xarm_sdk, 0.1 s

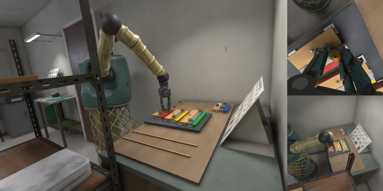R 603 -197 83, 0 0 -100, 90 45 0, 32. Camera 912 -1232 404, -41 89 -19, 91 40 -12
arm.set_servo_cartesian([603.4, -196.5, 82.6, 179.9, -0.1, 116.5])
arm.set_gripper_position(240)

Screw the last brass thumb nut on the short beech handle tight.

arm.set_servo_cartesian([603.3, -196.3, 82.4, 179.9, -0.1, 110.7])
